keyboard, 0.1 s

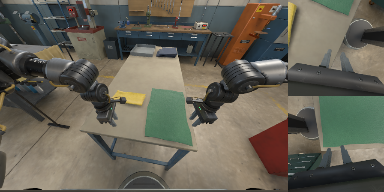R 262 452 264, -13 99 1, 1 -1 100, 30. L -153 452 264, 14 99 0, 0 0 -100, 30. Base. Head 0 45. Camera 1404, 0 71 71, 100 0 0

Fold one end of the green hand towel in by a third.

L> d1 B 0 0 -2.9
